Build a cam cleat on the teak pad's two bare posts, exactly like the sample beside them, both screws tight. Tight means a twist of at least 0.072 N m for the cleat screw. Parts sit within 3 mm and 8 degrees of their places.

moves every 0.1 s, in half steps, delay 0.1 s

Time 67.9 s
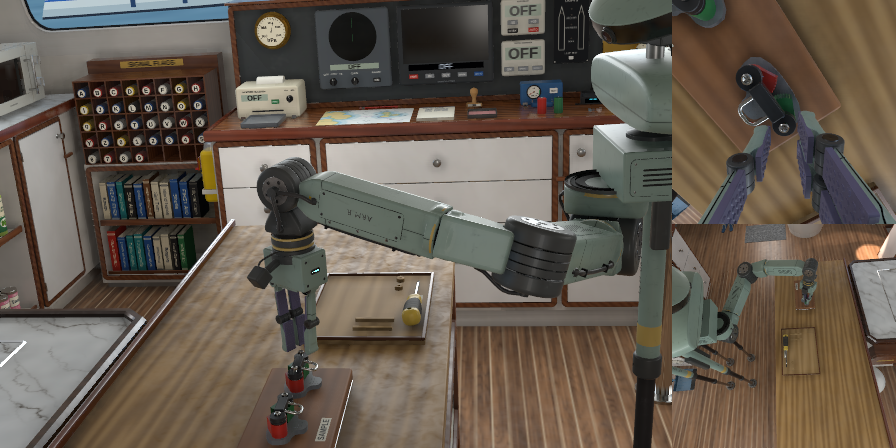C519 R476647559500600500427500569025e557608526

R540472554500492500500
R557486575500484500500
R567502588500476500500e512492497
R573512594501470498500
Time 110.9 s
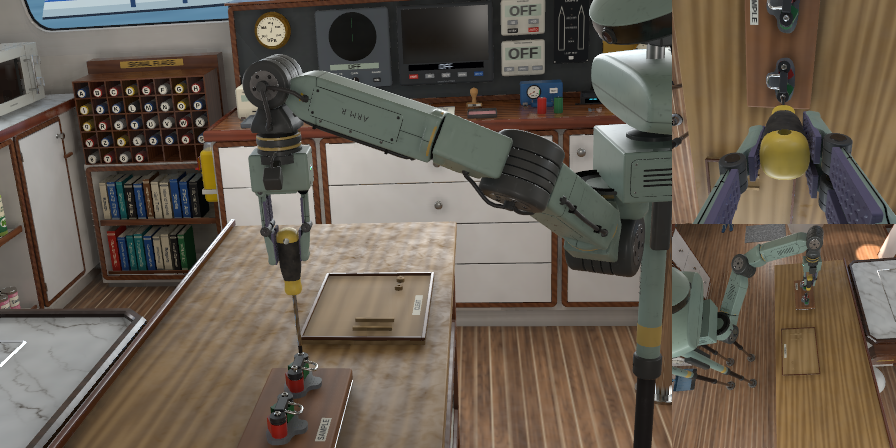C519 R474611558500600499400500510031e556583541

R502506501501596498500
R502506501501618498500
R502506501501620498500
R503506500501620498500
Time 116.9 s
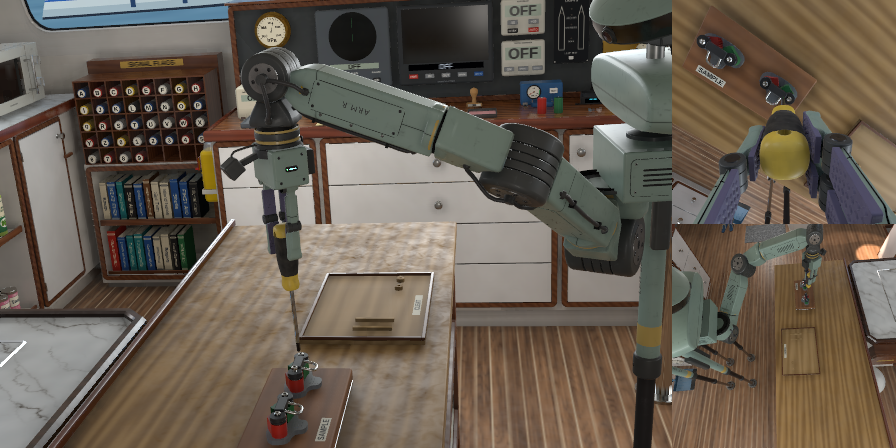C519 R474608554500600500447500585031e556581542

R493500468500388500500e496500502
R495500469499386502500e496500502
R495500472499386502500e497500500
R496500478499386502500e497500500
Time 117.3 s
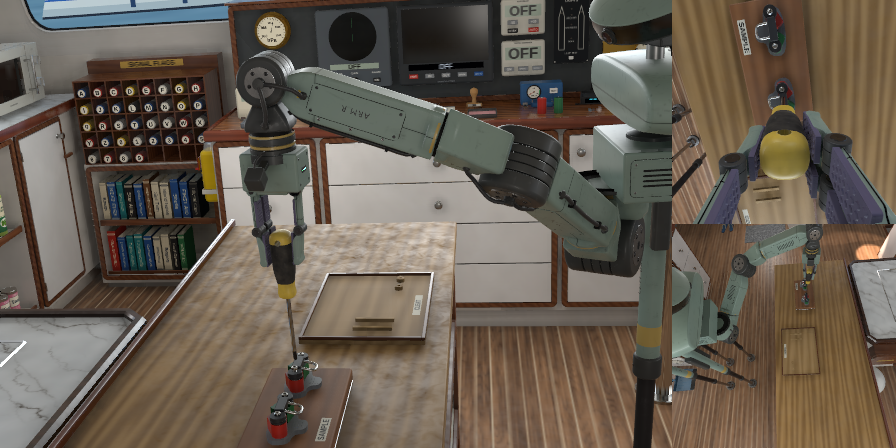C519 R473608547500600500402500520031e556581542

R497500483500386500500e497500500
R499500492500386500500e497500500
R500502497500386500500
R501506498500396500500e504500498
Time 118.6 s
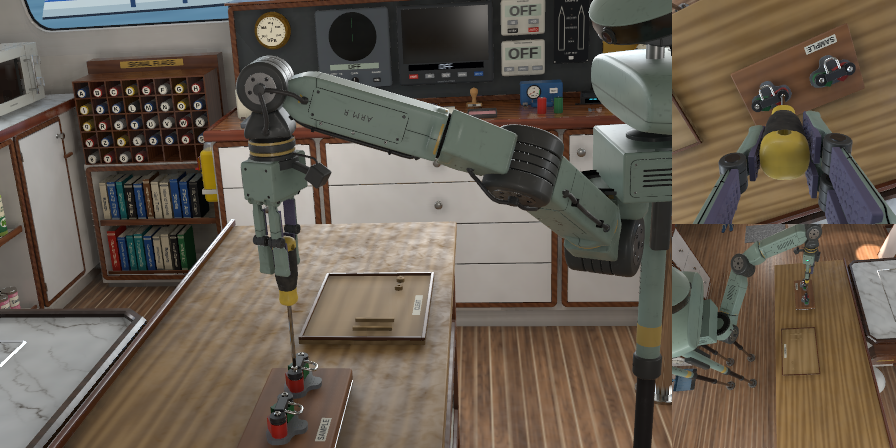C519 R473610545500600500449500414031e557581541

R499506502500592500500
R499506502501616498500
R499506502501620498500
R499506502501620498500
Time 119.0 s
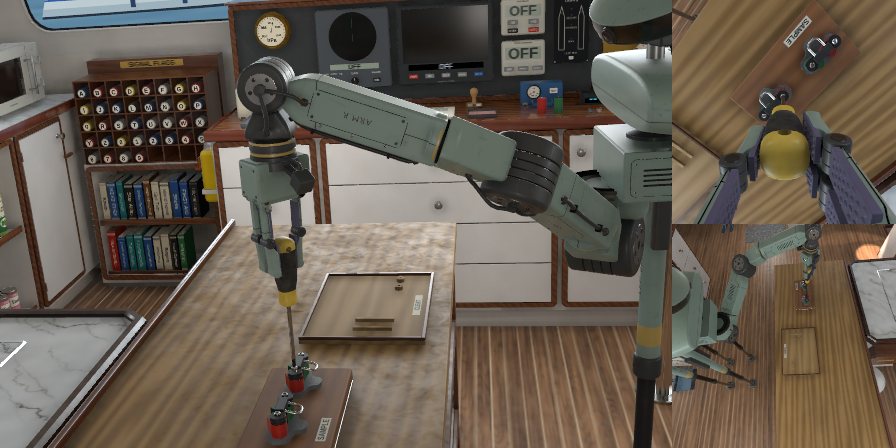C519 R473610545500600500412500452031e556583540

R500506503501622498500
R500506503501624498500
R500504503501620498500
R502506501501618498500
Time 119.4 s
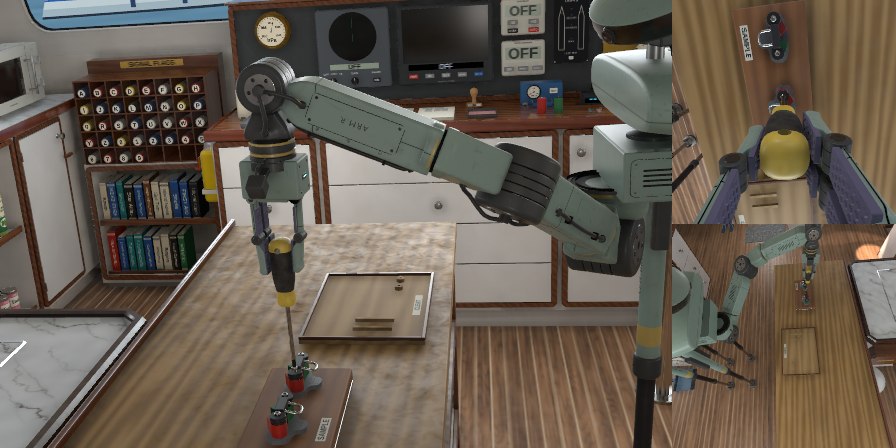C519 R473610545500600499407500537031e554587539

R502506501501622498500
R502504501501622498500
R502504501501620498500e497506498
R503504500501622498500
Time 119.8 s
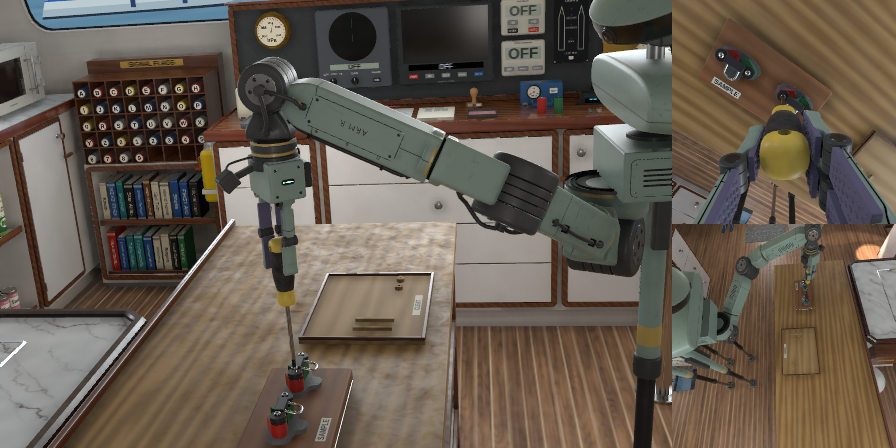C519 R473610546499600499466500594031e553590538

R503506500501620498500e500500497
R501504498502620497500
R501504498500622497500e500498500
R501504498500622497500
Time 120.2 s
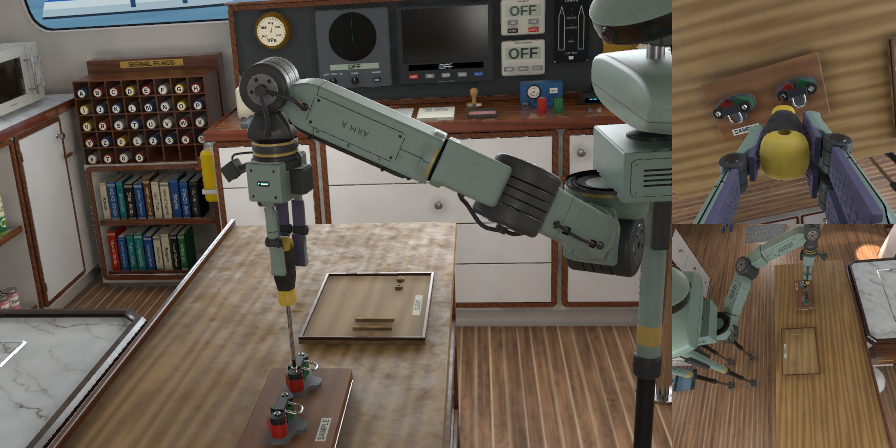C519 R473610545499600500550501587031e554590537

R501506498501618498500e503498500
R501506498501620498500
R500506497500620497500e500500500
R500506497500620497500
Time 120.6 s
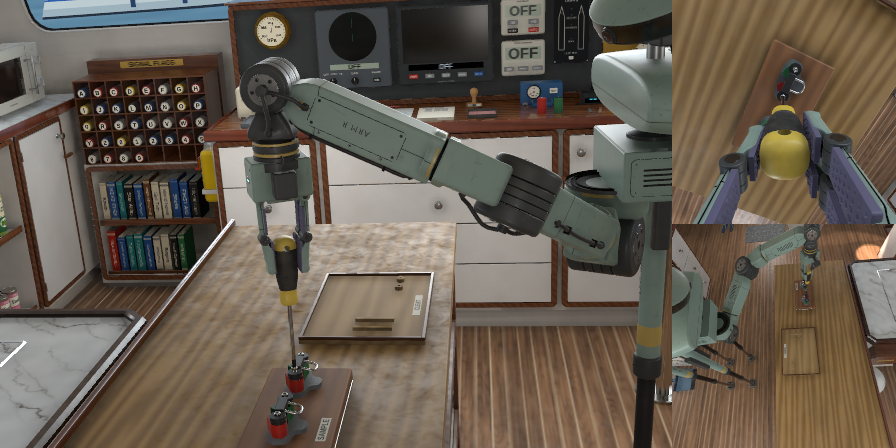C519 R474610545499600500598501518031e554590537

R500506497500620497500e499500502
R498506496500622497500
R497506498500618497500e498498503
R497506498500620497500
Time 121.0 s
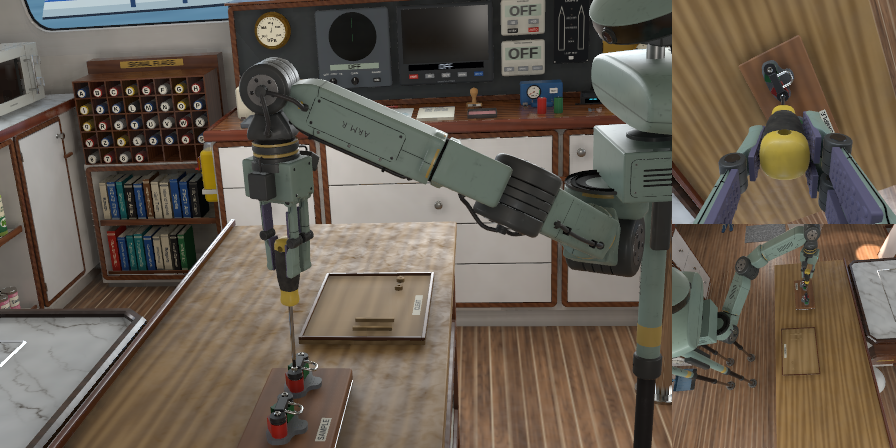C519 R474610545499600500577500436031e554590537

R498504499501610498500e499500502
R498504499501572498500
R500504500500530500500
hold
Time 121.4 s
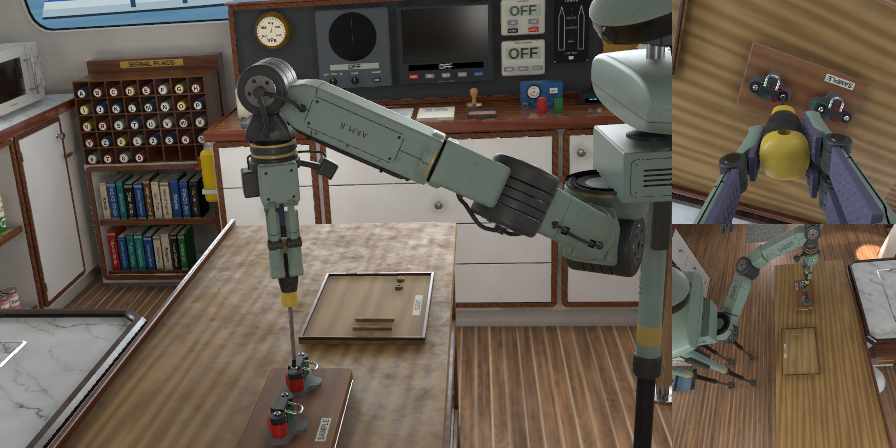C519 R473610544500600500515500401031e553590537

hold
R498498499
R498492499498492499500e500486510
R500490500498452499500e505480511
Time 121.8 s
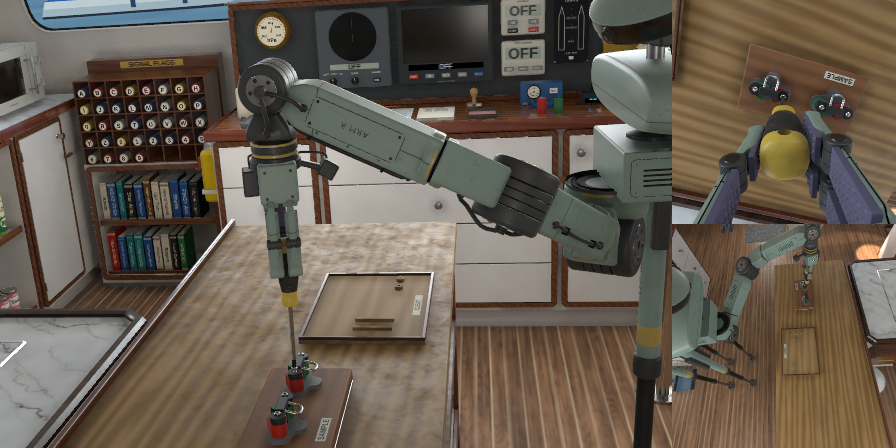C519 R473610544500600500513500401031e553590537

R502494501497410500500e507480507
R502498501499386502500
R502500501502384501500
R502498501502384501500
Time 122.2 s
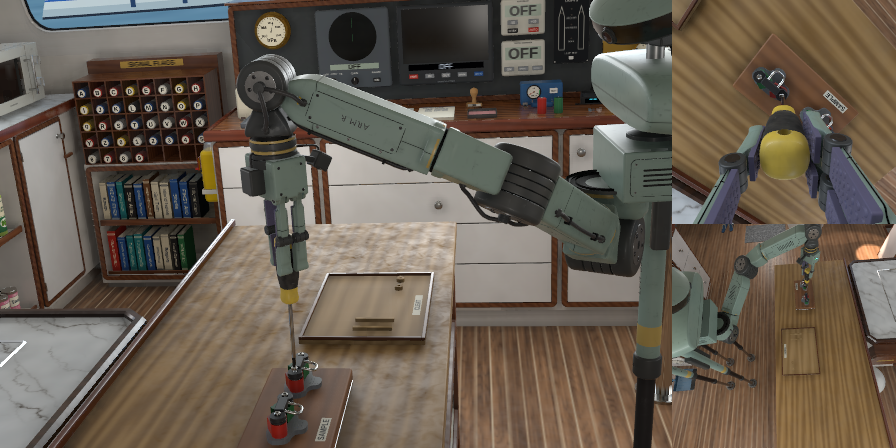C519 R473609544500600499563499422031e555586539

R503498502500382500500
R502500501500380500500
R500500503500380500500
R500500503500382500500
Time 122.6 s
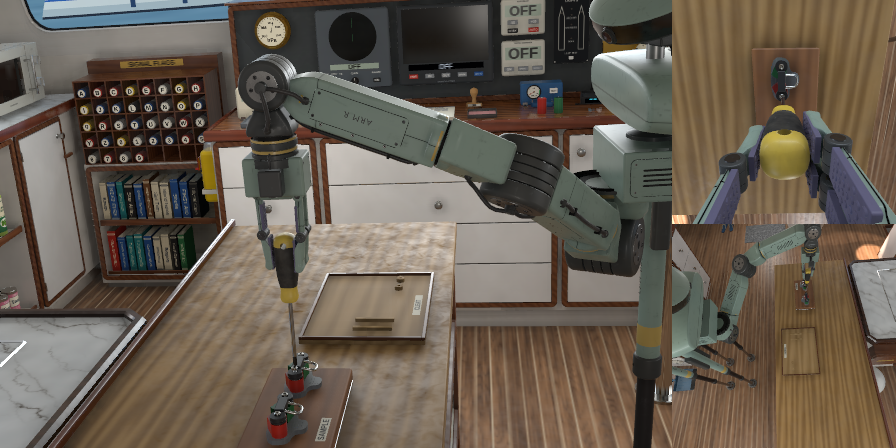C519 R474609545500600500600500495031e556583540

R498498503499382502500e504490505
R498498503499380502500e500498503
R499500502500382500500e497502500
R499500502500382500500e497500500
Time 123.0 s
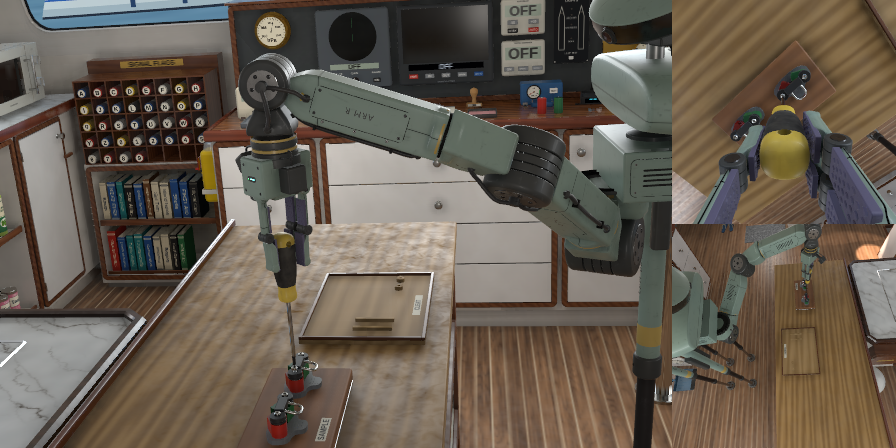C519 R473609545500600500569500573031e557581541

R499500502500380500500e497500500
R497500500500380500500e498500503
R498500499500380500500e498500503
R498498499498382499500e499500502
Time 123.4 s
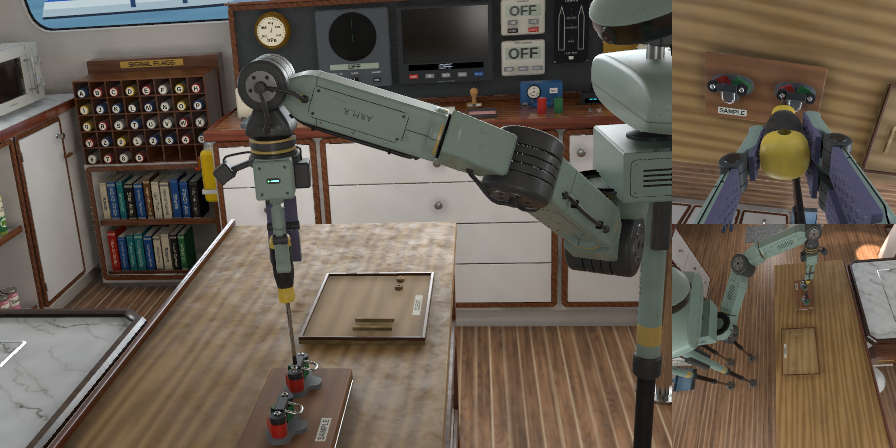C519 R473609546500600500491500600031e557581541

R498500499497380500500e497500500
R498500499499382502500
R500500497500382500500e499500502
R500498497500382500500e496504499
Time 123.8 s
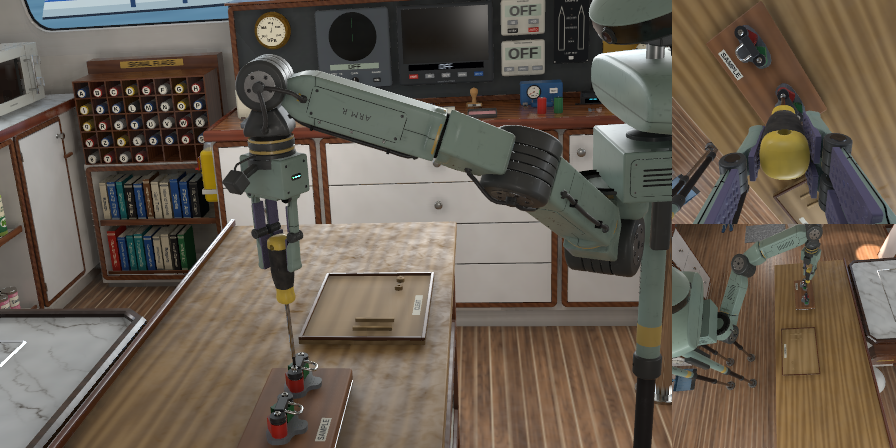C519 R473609546500600499419500558031e556581542

R498502499500388500500
R498508499500430500500e502502497
R500510500500478500500e502508494
R500510500500544500500
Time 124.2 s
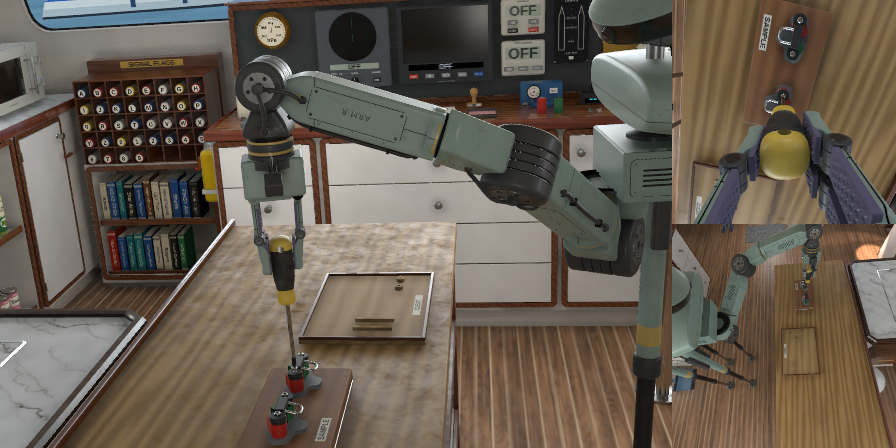C519 R472609545500600500401500490031e556581542

R500506503501592498500
R500504503501618498500
R502504501501622498500
R502504501501622498500
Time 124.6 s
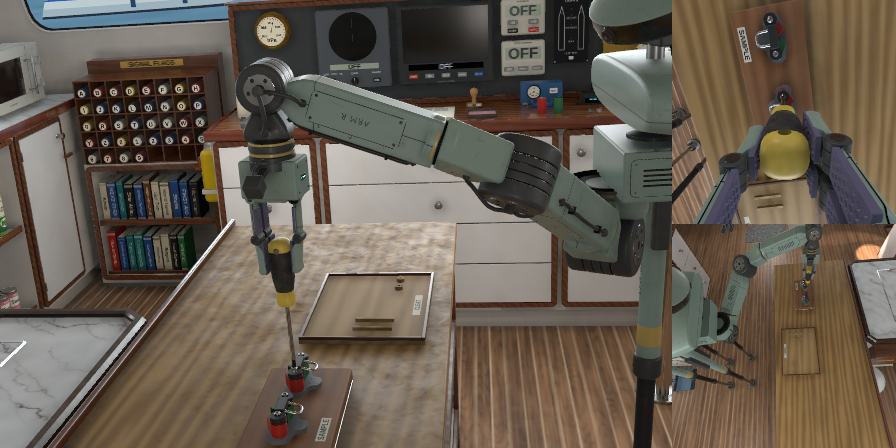C519 R472610545500600499408500540031e555584540

R502504501501622498500
R503504500501624498500
R503504500501620498500
R503504500501624498500
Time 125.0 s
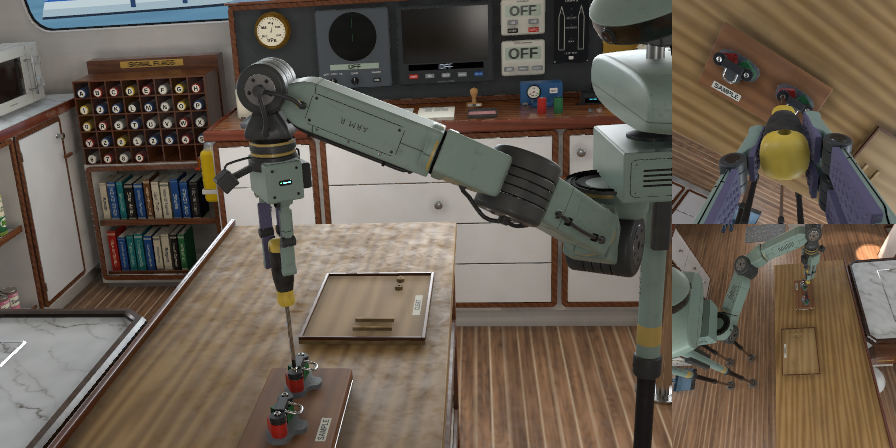C519 R473610546500600499472501596031e554587538

R503504500501622498500
R501504498501622498500e498508496
R502504497501624498500
R502504497500624497500e500500500
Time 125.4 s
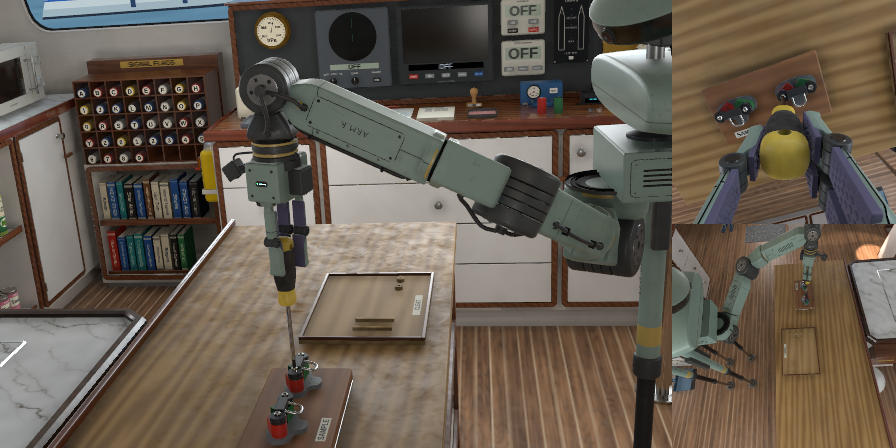C519 R473610546499600500555501583031e554590537

R501504498500620497500e502498501
R500504497500620497500e499498502
R500504497500622497500e499500502
R500504497500624497500
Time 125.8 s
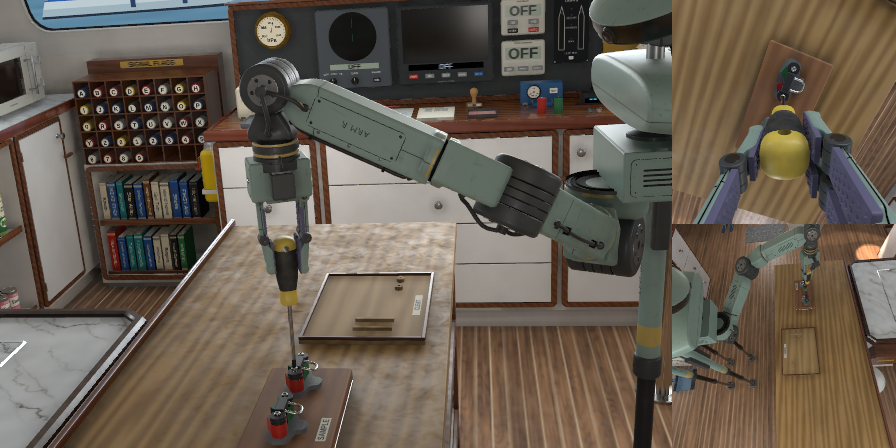C519 R474610545499600500599501511031e554590537

R500504497501622498500e500502500
R498506496501622498500
R497506498501624498500e499498502
R497504498498622499500
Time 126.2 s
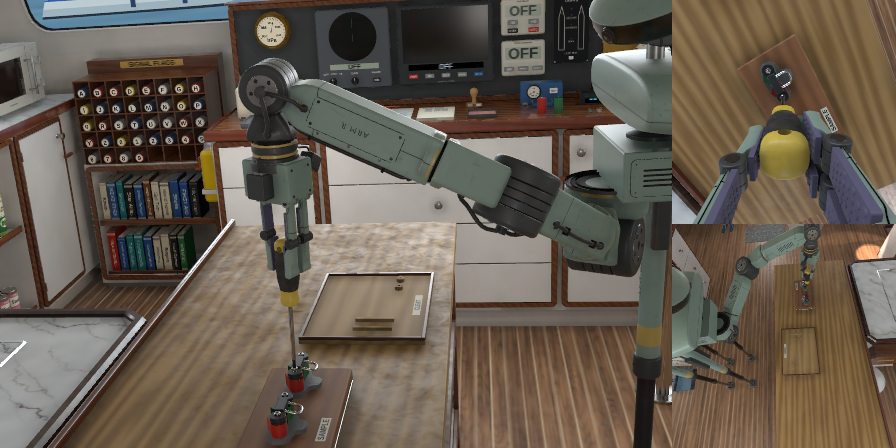C519 R474610545500600500572500431031e554590537

R497504500498614499500e500498503
R498498499500574500500
R498492499500522500500e501486508
R500490500500458500500
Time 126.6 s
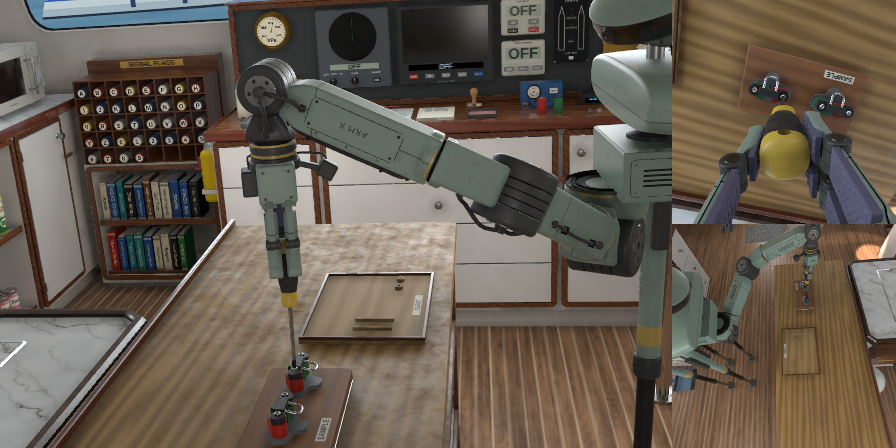C519 R473610544500600500507500400031e553590538

R503494502497410500500
R503498502499388502500
R502500501500382500500
R502498501500380500500
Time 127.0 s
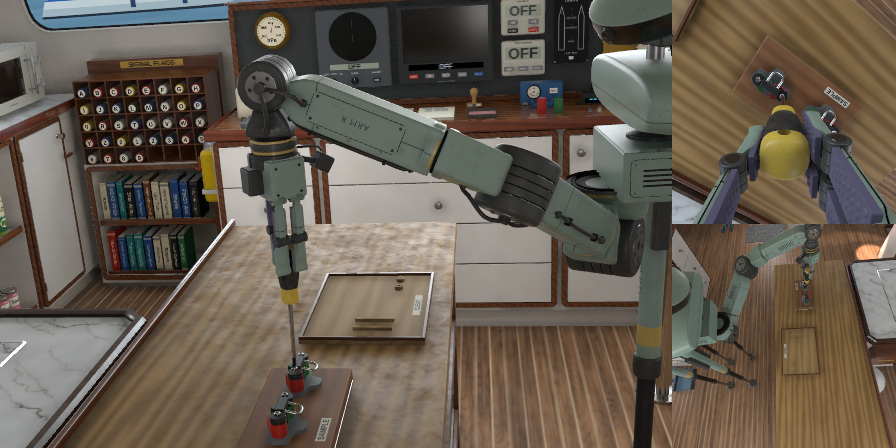C519 R473609545500600499555499416031e555586539

R502498501500382500500
R502500501499384502500
R500500503499384502500
R500500503500382500500
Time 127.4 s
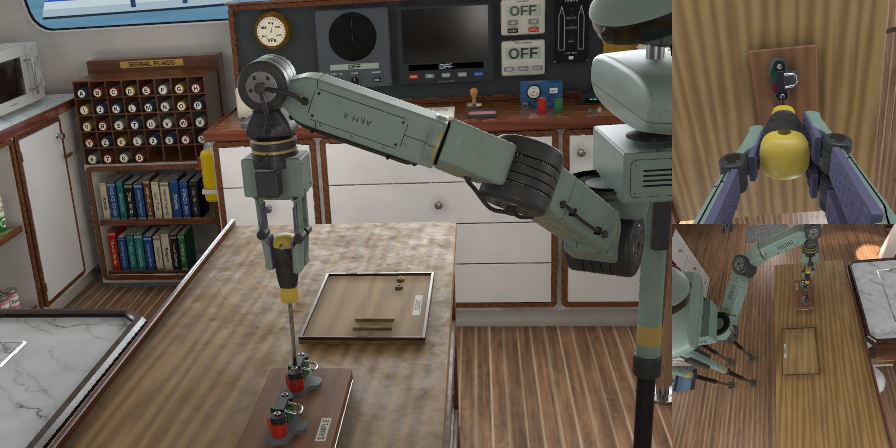C519 R474609545500600500599500487031e556583540

R499498502502380501500
R499498502500382500500e500496503
R499500502500384500500e498502499
R498502503499384502500e498504499
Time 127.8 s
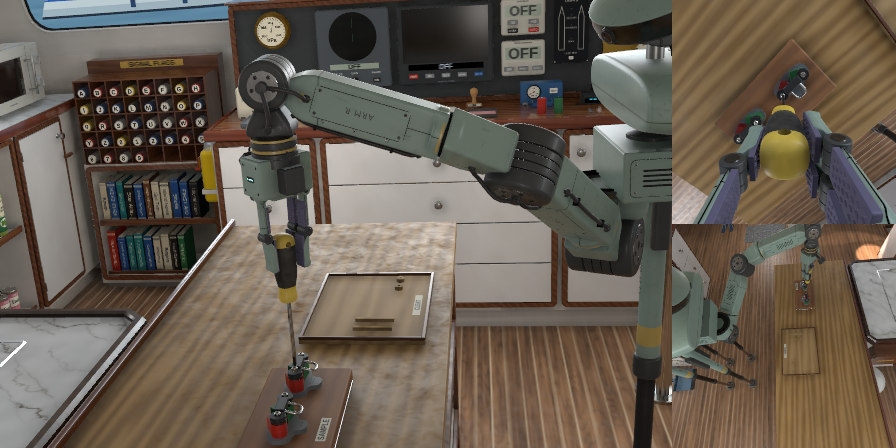C519 R474609545500600500574500567031e557581541

R499500502499380502500
R500498500500382500500e496500502
R498498499500382500500e496504499
R496500499500380500500
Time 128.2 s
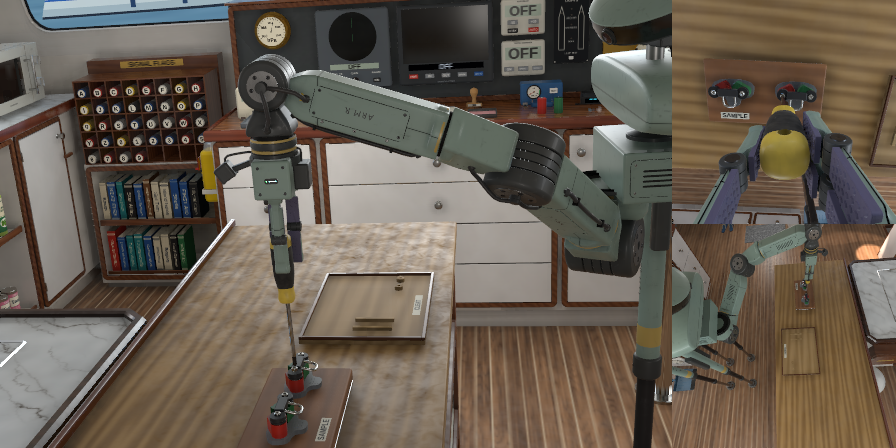C519 R473609546500600500499500600031e557581541

R498500499498382499500e496500502
R498498499500382500500
R498500499499382502500e498502499
R500500497499380502500e498504499
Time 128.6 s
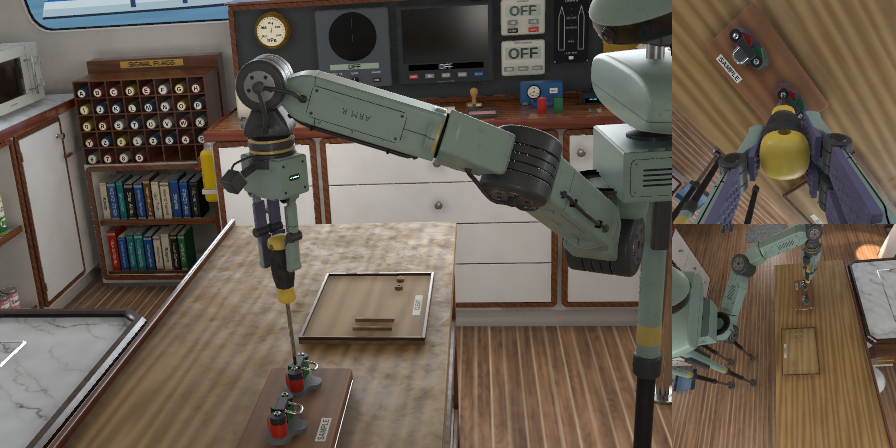C519 R473609546500600500424500565031e556581542

R500502497500390500500
R500506497500428500500
R500510500e500506493
R500510500e501508491
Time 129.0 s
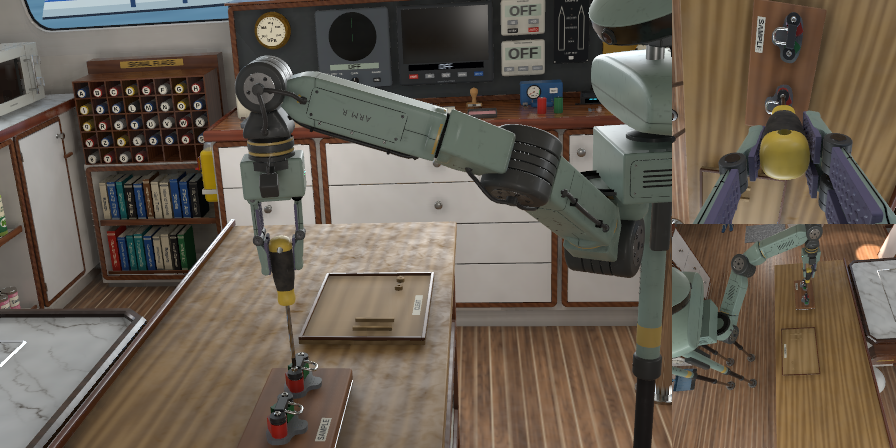C519 R472610545500600500400500498031e556581542

hold
hold
hold
R499504502501548498500
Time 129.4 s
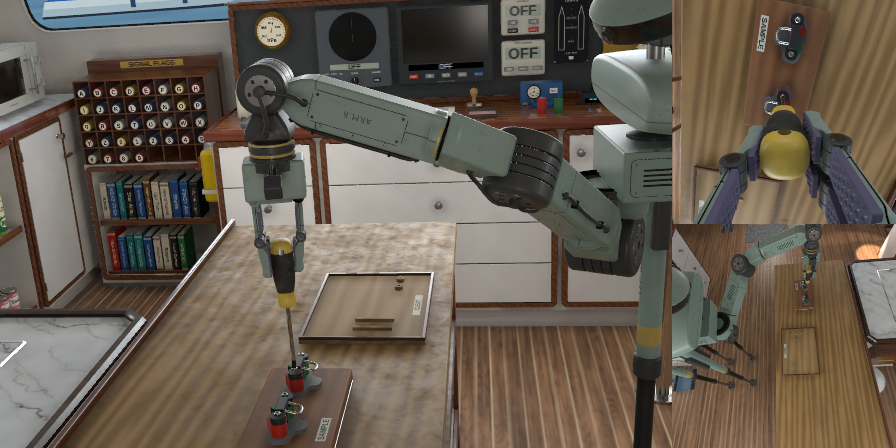C519 R473610545500600500400500496031e557582541

R500504503501594498500
R500504503501616498500
R502504501501620498500
R502504501501620498500
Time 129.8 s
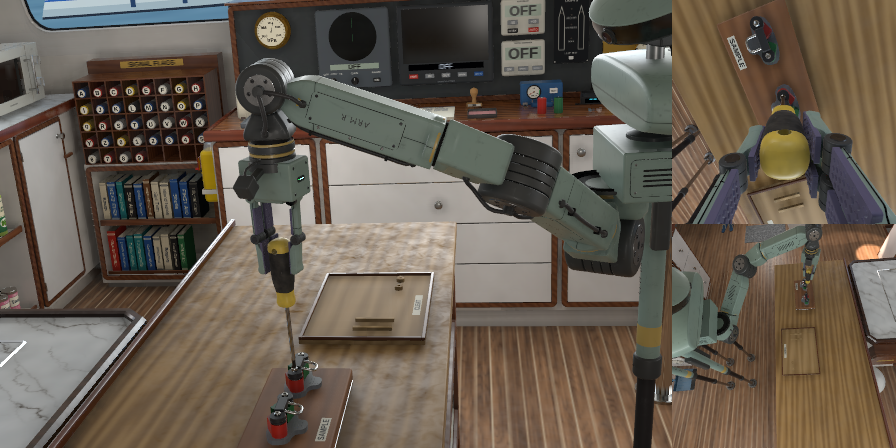C519 R472610545500600499417500556031e555584540

R503504502501620498500
R503504500501620498500
R503504500502622497500
R504504498502622497500
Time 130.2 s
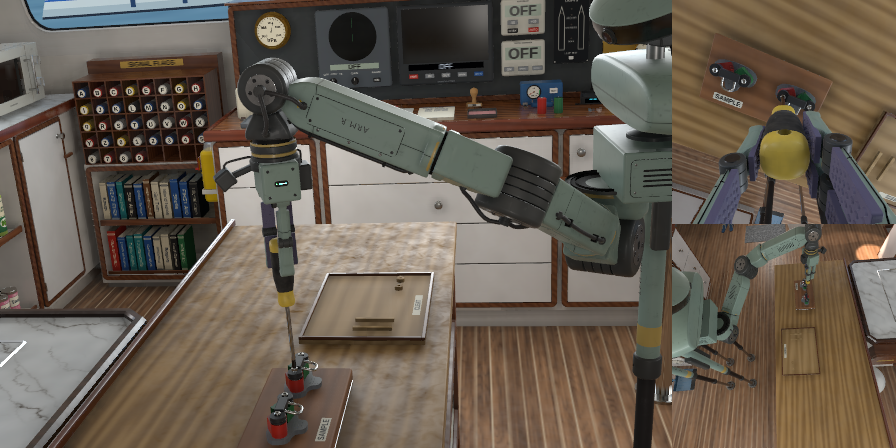C519 R473610546500600499488501599031e555587538

R503504500501620498500
R503504500501620498500e498508496
R501504498501622498500
R502504497501620498500e500502497
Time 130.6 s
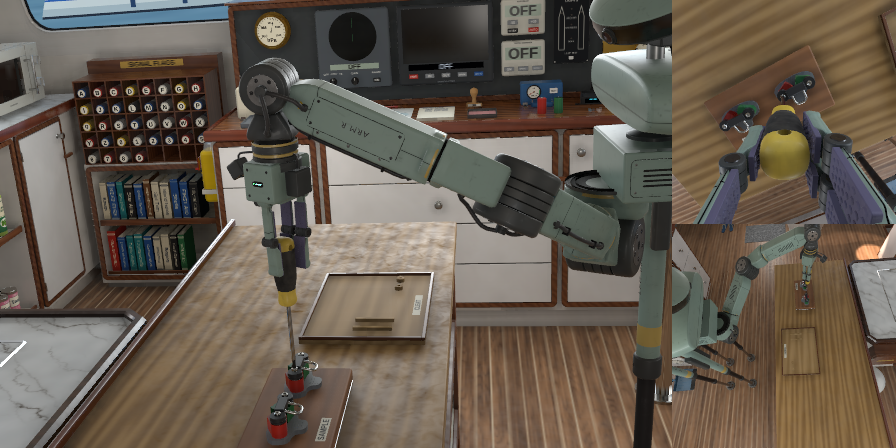C519 R473610545499600499567501574031e554590537

R500504497501622498500e500500500
R500504497500622497500
R500504497500622497500e499500502
R500504497501620498500
